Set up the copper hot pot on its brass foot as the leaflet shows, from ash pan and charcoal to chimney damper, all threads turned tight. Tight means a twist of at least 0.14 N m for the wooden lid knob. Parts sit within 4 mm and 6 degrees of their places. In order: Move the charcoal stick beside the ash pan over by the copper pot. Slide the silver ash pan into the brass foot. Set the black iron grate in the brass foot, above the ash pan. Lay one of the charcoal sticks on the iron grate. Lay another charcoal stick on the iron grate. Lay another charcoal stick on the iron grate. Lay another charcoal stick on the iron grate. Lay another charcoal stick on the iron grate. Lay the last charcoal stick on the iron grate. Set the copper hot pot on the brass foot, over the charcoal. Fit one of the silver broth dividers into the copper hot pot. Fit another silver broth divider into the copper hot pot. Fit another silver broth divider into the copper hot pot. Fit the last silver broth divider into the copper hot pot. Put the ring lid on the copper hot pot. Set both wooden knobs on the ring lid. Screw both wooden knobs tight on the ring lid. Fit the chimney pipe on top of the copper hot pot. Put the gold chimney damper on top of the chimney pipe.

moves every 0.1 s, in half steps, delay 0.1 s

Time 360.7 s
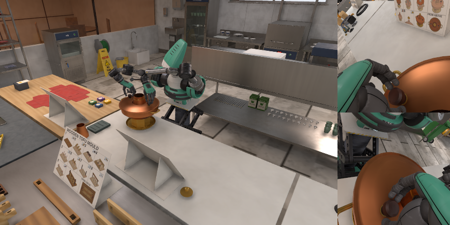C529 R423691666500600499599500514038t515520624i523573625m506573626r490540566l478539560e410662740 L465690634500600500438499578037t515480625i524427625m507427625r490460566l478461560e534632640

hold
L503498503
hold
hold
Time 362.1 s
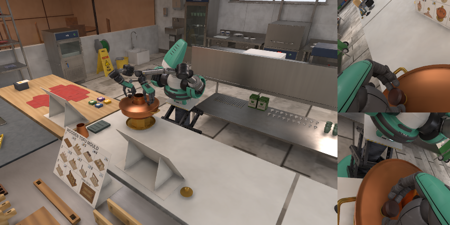C529 R423691666500600500595500530031t515524624i523570625m506569625r490540566l478539560e412661733 L465690634500600500426500568030t515476625i524430625m506431625r490460566l478461560e529634642

Rt500503500i500495500m500501500 Lt500500499i500504500m500501500
Rt500501500i500501500
R500500500500506500500t500507498i500496499m500494498l501500499 L500500500500506500500i500504500m500499499
R500500500500518500500t501514496i499493497m500491497r500500497l501500497 L500500500500518500500t500494499i500501500m500503499
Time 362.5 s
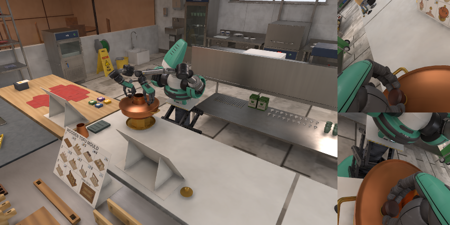C529 R423691666500600500595500531028t515525624i524568626m506569625r490540566l478539560e412661733 L465690633500600500425500566028t515475624i524434625m507432626r490460566l478461560e529634642

R501498501500554500500t500509498i499494499m500493499 L499498501500554500500t501485497i499504499m499507498r500500498l501499498
R501498501499592501500t501510497i499494498m500493498r500500497e485500584 L500498503500592500500t501481496i499505498m499509498r500500497e561482475
R501498501497614500500t501512497i499493499m499492498r500500497l500500498 L501496504500612500500t501484496m500509497l501500497
R503498500497618500500t502515496i499492498m499491497l500500498 L503496503500616500500t500482495i499506498m500510497r500500497l501500497e592496455
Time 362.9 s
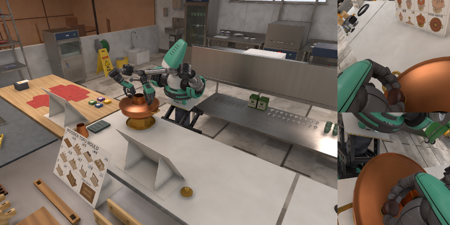C529 R423691666499600501599501486026t515527624i524567625m507568625r491540563l479539557e409662747 L465690634500600500463500593023t516473624i523436625m506433625r490460564l479460558e539631637

R503498500499618499500t502517495i499491497m499490496r500500497l501500498 L504496501500618500500t499481494i499508498m500511496r500500497
R501498499499618499500t503519494i499490497m500489496r500500497l501501498e508500595 L504496501500618500500t499478493i499509497m500512495l500500498e600526444
R501498499497618500500t503520494l500501498 L504496501500618500500r500500497l500500498
R503498500499618501500i498490497r499501497l500500498 L506496500501616501500l500500498
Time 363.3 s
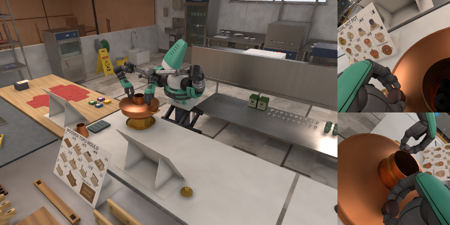C529 R424691666500600501565501424024t515527624i524566625m506567625r491540560l479540554e409663762 L465690634501600500534500594023t517472624i524436625m506433625r490460561l479460555e554634629

R503498500497616500500m499489496l500500498e515486539 L506496500501614501500t499479493i498508498r500499497l500499498e580566453
R501496499497614500500 L504496499501612501500
R501496499499612501500 L504496499501612501500
R500498497499612501500r500502499l500501499e512446467 L504496496501610501500t498479493r500499498l500499498
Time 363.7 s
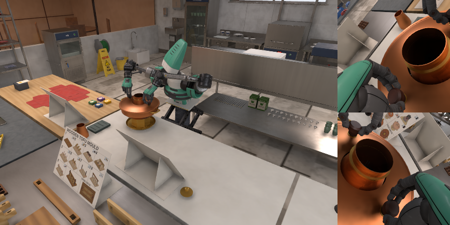C529 R424691665500600501489501401024t516528624i524566625m506567625r490540557l479540552e412660771 L466690635501600500592499539023t517472624i524436625m506432625r490459558l479460553e569646619

R500498497499614501500e512442442 L503498494501612501500
R500496497500618500500 L501498496503614500500
R500498497500618500500 L501498496503616500500m499513495r499499499e440546484
R500498497500618500500 L503498497503618500500
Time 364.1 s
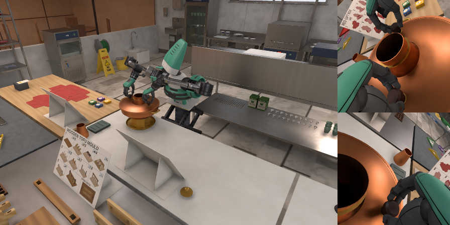C529 R424691665501600500420501440024t516527624i523566625m506567625r490542556l478541551e414649760 L466690634501600499592499462023t516472624i523436625m506432625r490459556l478459551e568659613

R499498499500618500500e540446399 L501498499503618500500
R499498499501616501500 L500498500503616497500e394516514
R500498500501580501500 L499498501503582497500
R501498499501536501500
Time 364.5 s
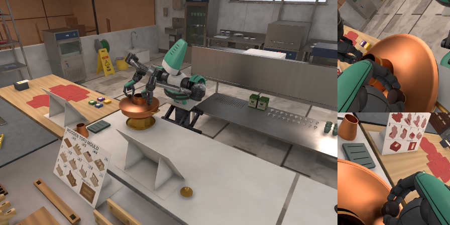C529 R424691665500600500402500518024t515527624i523566625m506567625r490542556l478541551e421638741 L467690634499600499534500406023t515472624i523436625m505432625r490458556l478459551e551665613

R501498501501508499500 L500498503501508499500
hold
hold
hold
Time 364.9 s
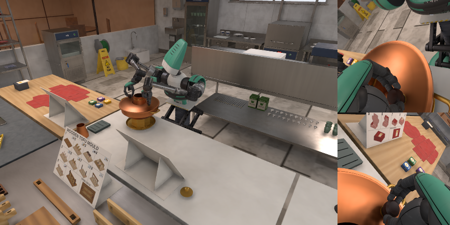C529 R423691665499600500406499533024t515527624i523566625m506567625r490542556l478541551e423638737 L467690633500600500518500402022t516472624i523437625m505433625r490458556l478459551e546666614

hold
R500498500500506500500t502512497i499494499m500493498 L496496501500506500500t499487496i500505498m501508497r500499500
R499496499500510500500t500502500i500499500m500499500 L493496499500510500500t500498500i500501500m500501500r500499500
R499498499500504500500t500499500i500501500m500501500 L493496499500502500500t500501500i500499500m500499500r500501500
R499498499500488500500t500499500i500501500m500501500 L496496499500484500500t499501500i499499500m499498500r500501500
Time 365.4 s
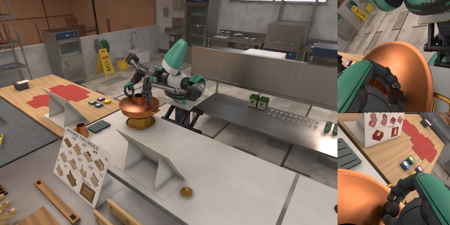C529 R423691665500600500407500536025t515527624i523566625m506568626r490542556l478541551e423638736 L466690633500600500515500401024t517473624i524436625m506432625r490457556l478459551e545666615

R500500500500448500500t500498500i500502500m500502500 L497498500500446500500t498501500i499498500m500498500e551494488
R501498501500408500500t500498500i500503500m500502500e472520577 L499500501500408500500t499502500i499498500m500497500
R501498504500386500500t500496500i500503500m500504500 L500500500500386500500t499505500i500495500m500496500r500501502l500501501
R501498504500382500500e464550602 L501496501500382500500i500494500m500497500r500501503l500501503e596470499
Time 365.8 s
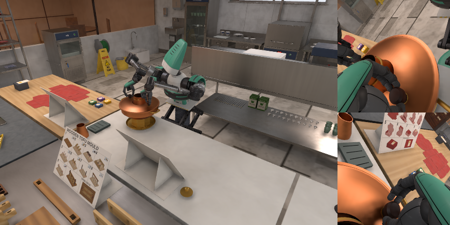C529 R423691664500600500400500504031t515524624i523568625m506570626r490542556l478541551e420639744 L466690633500600499547499412029t516475625i523432626m505430626r490458556l478459551e553664613

R501500504500384500500i500501500r500500501l500500501 L500496503501382501500m501499500r500501507l501502506
R503498503500384500500i500501500r500499502l500499502 L499498504501382501500t500501500i500498500m501500500e564450518
R501500504500384500500i500502500m500500499r500498506l501498505 L499500501500384503500
R500500503499386499500r500499505l500499504 L499498501500386503500i500501500r500500502l500500502e513430532
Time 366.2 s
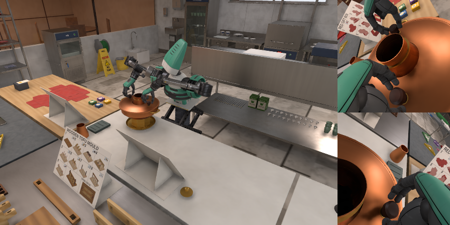C529 R424691665500600501429501429036t515521624i523570625m506573626r490542557l478541552e414651763 L466690634501600500597499476038t515479625i523426626m506427626r490460562l479461556e569657614

R497500503499386499500i500502500 L497498503500386500500r500500502l500500502
R497500503499386499500r500500502l500500502e493532513 L497498500500384500500r500500502
R499500501499384499500r500500502 L496500499499382499500r500500502l500500502e435426549
R499500501500382497500r500500502 L497500497497380500500
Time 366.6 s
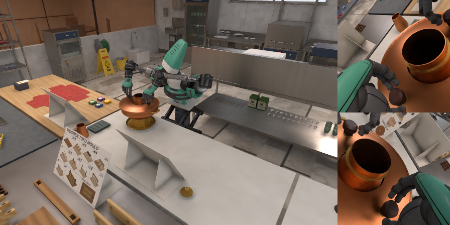C529 R424691665499600501502501400037t515521624i523572625m506573625r490541562l478540556e411661770 L465690634501600501585499553037t515479625i523427626m506427626r490460565l478461558e568643621

R499498501500382497500r500500502l500500502 L499500499497380500500e407440560
R500500500500382497500r500500502 L500500497499380499500l501500500
R501500499500382497500r500500502 L500500497499380499500e399472560
R499502499501382499500l501500501 L500502497499380499500
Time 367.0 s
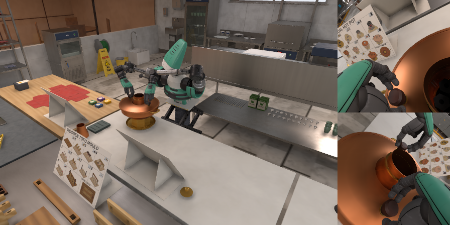C529 R423691666499600500582501442037t515521624i523573625m506573625r490540565l478539559e409663754 L465690633500600501507499600037t515479625i523427626m506427626r490460566l479461560e546631635

R499500499501382499500e509494391 L500500497499382499500e407504549
R501500499501388499500 L501500499500386497500
R503498500501424499500 L503500500499422499500
hold
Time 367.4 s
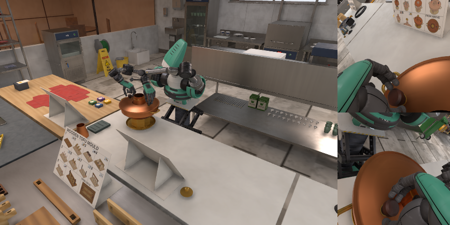C529 R423691666500600499600500510037t515521624i523573625m506573625r490541566l479539559e410662738 L465690633500600500439499579037t515479625i523427626m506427626r490460566l479461560e532632641

L501500501500494500500
hold
R500500500
hold
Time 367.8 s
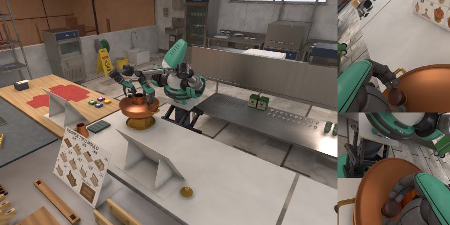C529 R423691666500600500597500523037t515521624i523573625m506573625r490541566l479539559e411662735 L465690633500600500428500570037t515479625i523427626m506427626r490460566l479461560e530633642

R501500499501496501500t500505500i500496500m501496500 L500498500500498500500t500495500i500506500m500505500
R501500501500490500500 L501498501500492500500
R501500501500490500500i500496500m500496500 L501500501500490500500t500495500i500506500m500506500
Rt500504500i500496500m500496500 Lt500495500i500506500m500506500
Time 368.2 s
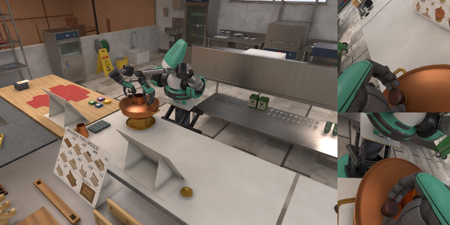C529 R423691666500600500596500526031t515524624i523570625m507570625r490541566l479539559e411662734 L465690633500600500427500568030t515476625i523431626m506431626r490460566l479461560e529633642

Rt500499500i500496500m500496500 L500500500t500495500i500506500m500501500
Ri500496500m500501500 Lt500497499i500502499m500503499
R500500500500502500500t501507498i500498499m500497499 L500500500500502500500t501488497i499505498m500506497r500500498l500500499
R500500500500506500500t502516496i499494498m499493497r500500497l500500498 L500500500500508500500t501483495i499507497m499509496r500500497l500500497
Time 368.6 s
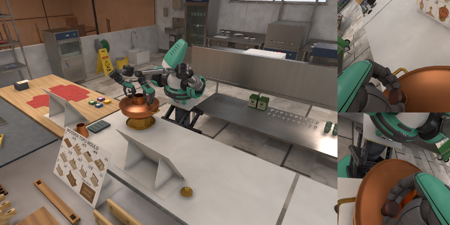C529 R423691666500600500596500528029t515524624i524567625m506568625r490541566l479539559e411662733 L465690633500600500425500566026t515474625i524435626m506432626r490460566l479461560e529634642

R500500500500530500500t502518496i499493498e495494526 L500498500500530500500l501500497e518488498
R501498501500570500500t501514497l501500497 L500498503500570500500i499508498m500509497r500500497
R501498501499602501500t501515496i499492498m500492498r500500497 L501498504500602500500r500500497l501499497
R503498500499616501500l501501498e490504608 L501496504500616500500t500483495m500510497e587488460
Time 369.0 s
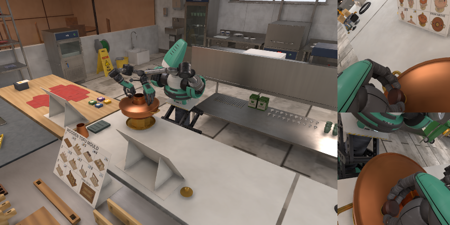C529 R423691666500600501600500496025t515527624i524567625m506568625r490540563l479539557e410662739 L465690633500600500451500587023t516473624i524436625m506433625r490460562l479461557e533632641

R503498500497618500500t502517495i498491497m500491497r500500497l500500498 L503496503500618500500t500481494i499508497m500511496r500500497
R503498500499618499500t502519494i498490497m500490496r500500497l500500498e505500600 L504496504500618500500t500478493i498509497m500512496r500499497l500500498e599516448
R501498499499616499500t502520494l500500498 L504496504500618500500i498510497l500500498
R501498499497616500500m500490496r500501497l500501498 L506496503500618500500t500478493r500499497l500500498e596550443
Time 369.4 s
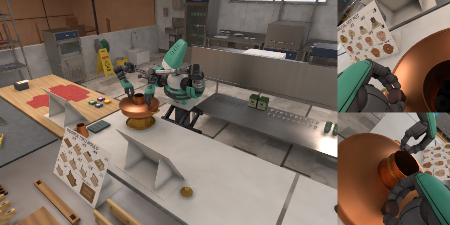C529 R424691666500600501564501423025t515527624i524566625m506567625r490540560l479540554e409663760 L465690634501600500532499595023t517472624i524436625m506433625r490459559l479460553e551632632

R501498499497616500500l500501498 L504496501501618501500l500499498
R501498499499616501500 L506496500501616501500e576570451
R501498499499616501500r499501498l500501498 L504496499501616501500t499478493r500499499
R501496499499614501500e513450479 L503496497501614501500
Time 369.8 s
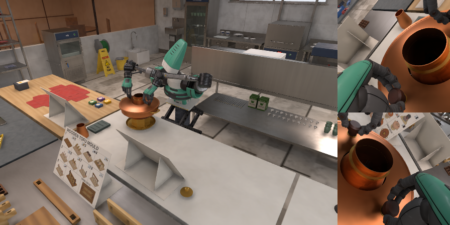C529 R424691665500600501488501401025t515527624i524567625m506567625r491541557l479541552e411661770 L466690635501600500591499540023t517472624i524436625m506433626r490459557l479459551e568644621

R501496499499614499500 L503498497501612501500
R500496497500612500500 L503498497501610501500r499498499l500499500
R500498497499612501500e525430418 L503498497503612500500e456550479
R499498499500614500500 L503498497504614499500
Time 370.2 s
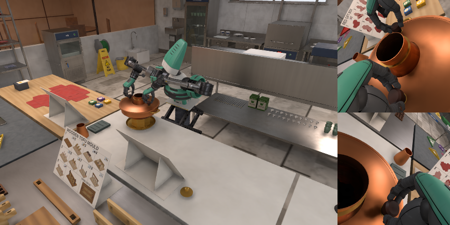C529 R424691665501600500421501439025t515527624i524566625m506567625r490542556l478542551e414651763 L466690634500600499593499463023t516472624i524436625m506433626r490457556l478459551e570657614

R499498499500616500500e539438401 L501498499504616499500
R499498499503618500500 L500498500501618499500
R500498500501604501500 L501498501501606499500e404510515
R500498500501562501500 L500498503501564499500
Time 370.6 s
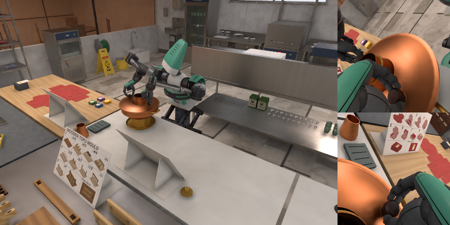C529 R424691665500600500401500516025t514527624i524566625m506567625r490542556l478542551e421639744 L467690634499600499536499407023t516472624i524436625m506433626r490457556l478458551e554664613

hold
R501496501501504499500
R501498501r500501500 L500498503501500499500t500479493i499509497
Rt502514497i499494499m500493498 Lt499485495i499506498m500509496
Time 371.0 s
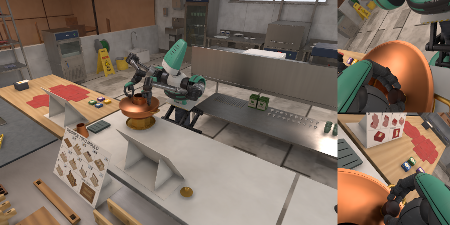C529 R423691665499600500406499533024t514527624i524566625m506567625r490542556l478542551e423637737 L467690634500600500519500402023t516472624i524437625m506433626r490457556l478458551e546665614

Lt499484495m500510496
Lm500509496
R503496503m500492497 L503496503
L501494504
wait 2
Rt503515495i499492497m499490496 Lt499481494i499507498m500511496
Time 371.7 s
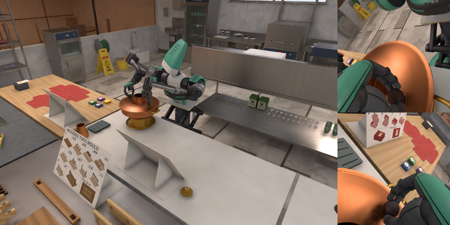C529 R423691665500600500406500533025t514528624i524567625m507568625r490543556l478542551e423637737 L467690634500600500519500402023t516473624i524437625m506433625r490457556l478458551e546665614

Rm499491496 L501496501m500510496
R501496501500504500500t501507498i499496499m500496498 L499496501500504500500t500491498i499503499m500505498
R499496501500510500500t500500501i500501500m501500500 L497496500500510500500t500501500i500499500m499500500
R499496501500506500500t500499500m501501500 L497494500500506500500t500501500m500499500
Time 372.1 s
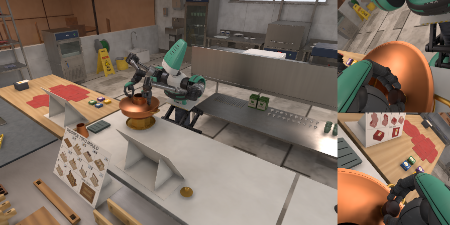C529 R423691665500600500406500535025t514528624i524567625m506569625r490543556l478542551e423637737 L466690634500600500517500401024t516473624i524437625m507433625r490457556l478458551e546665614

R499496501500494500500t500498500i500502500m500502500 L499496501500494500500t500502500i500498500m500498500
R501498501500458500500t500498499i500503500m500503500e492500534 L499498501499458499500i500498500m500497500
R501498501500418500500t500496500i500505500m500504500 L500500500499418499500t500503500i500496500m500496500
R503498503500392500500t500495500m500503500r500500503l500499504 L501498501499392501500t499504500i500493500m500496500r500502504l501502503e600484486
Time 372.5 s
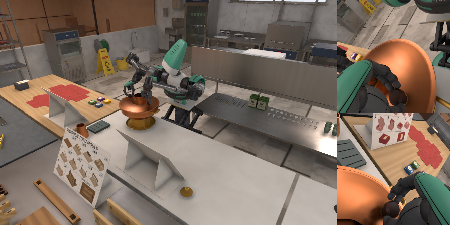C529 R423691665500600501402500518031t514524624i524569625m507571625r490543556l478542551e423637739 L466689634501600500533500406029t516476625i524434625m506430626r490457556l478458551e547665614

R503498503500384500500t501496500m500501500r500499504l500499503 L503498503500384503500t499503500i499494500r500501503l500501503
R503498503500384500500t501498500r500498507l501498506e467558599 L500498503500384503500r500502507l501502505e589460506
R500500503500386500500r500499504l500500503 L499500501501386501500r500501504l500501503
R500500503499386499500r500501504l500500503 L499498501500388503500l500500502
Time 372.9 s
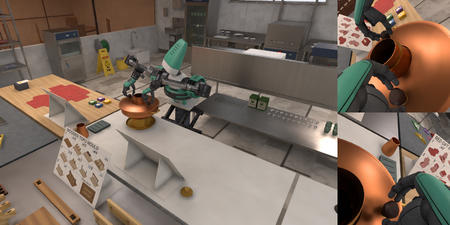C529 R424691665500600501419501442038t515520624i524573625m507573625r490541561l479540555e416646757 L466689634501600500591499459037t515479624i524427625m506427626r490459561l478460555e566660613

R500502503499386499500r500500502l500500502e485566564 L500498503499388501500r500500502l500500502e523434531
R500500503499388499500r500500502 L497498503499388501500r500500502
R499498504499388499500 L499500501500388500500r500500502e472422543
R497500503499388499500r500499501l500500501 L497500500500386500500r500500502l500500502
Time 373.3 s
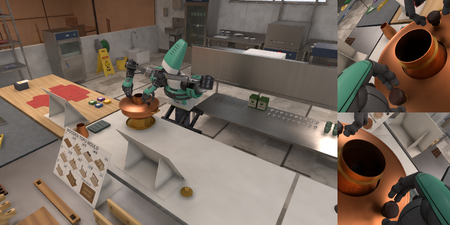C529 R424691666499600501485501401038t515520624i524573625m507573625r490541564l478540558e412659770 L466689635500600501593499536037t515479624i523427625m506427626r490459564l478460558e571647619

R497500500499386499500r500499501 L497500497499384499500
R499502501500382497500e487506448 L497500497497382500500e411436562
R500500500500382497500r500500501l501499501 L499500496497382500500r500501501l501501501
R500498500500382497500 L500500497499380499500e400464565
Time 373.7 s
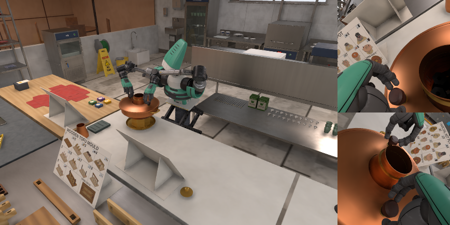C529 R424691666499600501562501421038t515520624i524573625m507573625r490540565l478540559e410663765 L465690635499600501537499593037t515479624i523427625m506427626r490459565l478460559e558633629

R500500500501382499500 L501502499500380497500
R500500500501382499500e506492391 L500500497499382499500e403498553
R501500499501382499500 L500502497499382499500
R501500499503402500500 L501502499500402497500
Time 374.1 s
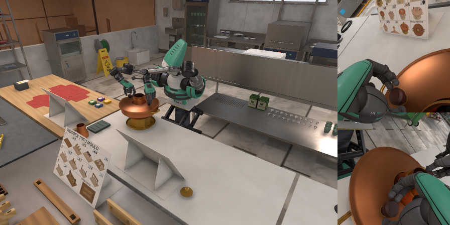C529 R423691666500600499600500503038t515520624i524573625m507573625r490540566l479539560e410662741 L465690634499600500447499585037t515479624i523427625m506427626r490460566l479461560e535630642

R501500499503446500500 L503500500500446497500
R503500500503482500500
R503498503 L503498503
hold
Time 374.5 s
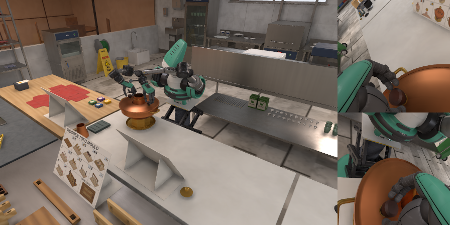C529 R423691666500600500596500527038t515520624i524573625m507573625r490540566l479539560e411662735 L465690634500600500428500570037t515479624i523427625m506427626r490460566l479461560e530632644

hold
hold
R499502499 L500502497
Re501496499
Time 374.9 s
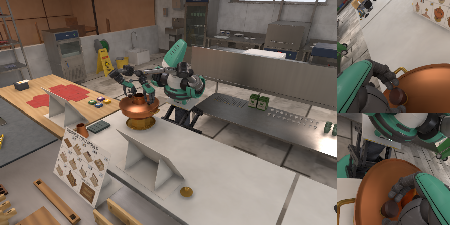C529 R423691666500600500596500527038t515520624i524573625m507573625r490540566l479539560e411662734 L465690634500600500428500570037t515479624i523427625m506427626r490460566l479461560e530632644

hold
R500498500
hold
Rt500502500i500499500m500498500 Lt500497500i500501500m500503500
R500500500500494500500t500505500i500496500m500495500 L500500500500494500500t500495500i500504500m500505500
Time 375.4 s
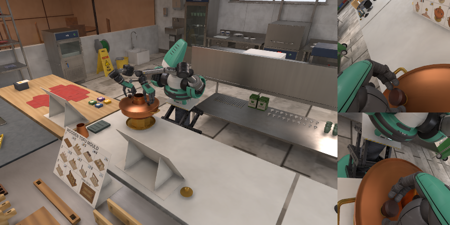C529 R423691666500600500596500527038t515520624i524573625m507573625r490540566l479539560e411661734 L465690634500600500428500570037t515479624i523427625m506427626r490460566l479461560e530632643

R501500501500490500500 L500500500500490500500t500495500m500505500
R501500501500492500500t500504500i500496500m500495500 L500502500500492500500t500495500i500504500m500506500
R500500500500496500500t500504500i500496500m500495500 L500500500500496500500t500495500i500504500m500506500
Ri500496500m499500500 Lt500501500i500504501m500501500e499496507
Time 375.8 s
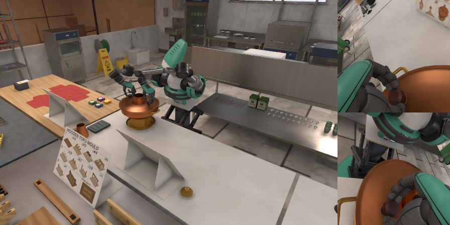C529 R423691666500600500595500531029t515525624i524568625m507568626r490540566l479539560e411662733 L465690633500600500425500566028t515475625i523431625m507432626r490460566l479461560e529633644

Rt500499500i500499500 Li500504500m500500499
R499500501500506500500t500507498i499498499m500495498r500500499l500500499 L499500501500506500500i500505500
R500500500500516500500t501514496i499495498m500491497r500500497l500500497 L499500501500516500500t500497499i500502499m500502499
R501498501500550500500t501515496i499493498m500490497l501500497e492494543 L499498501500550500500t501490498i500505499m500506499r500500499l500499499
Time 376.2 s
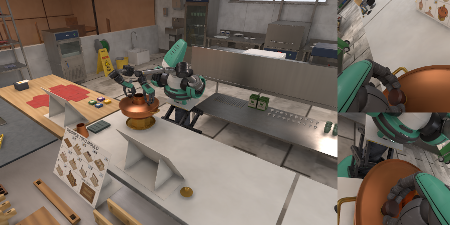C529 R423691666500600500596500527026t515527624i524567625m506568625r490540565l479539559e411662734 L465691633500600500428500570027t515476625i524435626m507432625r490460566l479461560e529632644

R501498501499588501500r500500497 L500498503500588500500t501482495i499509497m499510497r500500497l501500497
R501498501499612501500t501515496i499493498r500500497l501501497 L501496504500612500500t502476493i498512496m499513495e582482462
R503498500500618500500t502517495i498492498m500490496 L501496504500618500500t501477493r500500497l501500497
R503498500499620499500t502519494i498491498m499489496r500500497 L503496503500618500500t500478493r500500497l501500497e599508448
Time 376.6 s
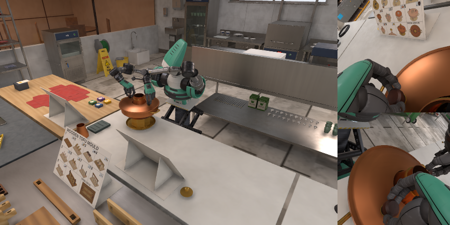C529 R423691666499600501595501468025t515527624i524567625m506567625r490540562l479539555e409662747 L465691634501600500480500598022t517473624i524437625m506433625r490460564l479461557e539629640

R503498500497618500500t502521494i498490498m499488496r500500497l500500498e508502598 L504496501500616500500
R501498499497618500500l500500498 L504496501501616501500t499478493r500500497l500500498
R503496497497618500500t502520494r500501497l500500498 L506496500501618501500r500499497l500500498e596556440
R503498497499616501500 L507496499500616503500
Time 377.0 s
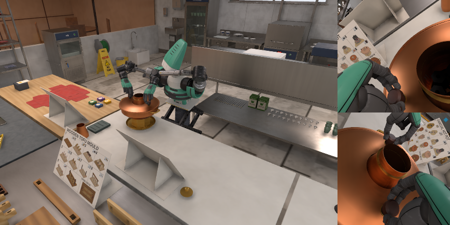C529 R424692666500600501540501408024t515528624i523567625m505567625r490540559l479540553e410662766 L465691635501600501559499581022t517472624i523437625m506433625r490460560l479461554e558634629

R503498497499614501500 L507496499500612503500r500499497l500499498
R503498497499612501500i499490497r499501499l500501499e511462494 L506496497501610501500
R500498497499612501500 L503496494501610501500e515584459
R499498499499612501500e512444445 L503496494501612501500t498478493r500499499l500499499
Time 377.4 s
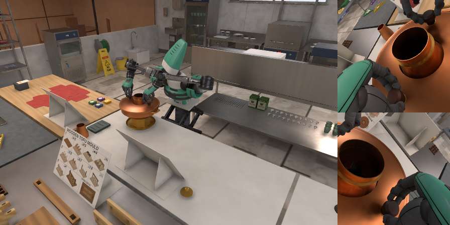C529 R424692665500600501453501412024t516528624i524566625m505566625r490541557l479541552e413655768 L466690635501600499600499503022t516472624i523437625m506433625r490459557l479460552e572652616

R500498497500614500500t501520493r500501499l500501499 L503498494503612500500
R500498497500614500500 L501498496503612500500
R500498497500616500500 L501498496503614500500t498479493i499510497m500513495r499499499l500499499
R500498497500618500500e539444398 L503498497501618499500e407526501
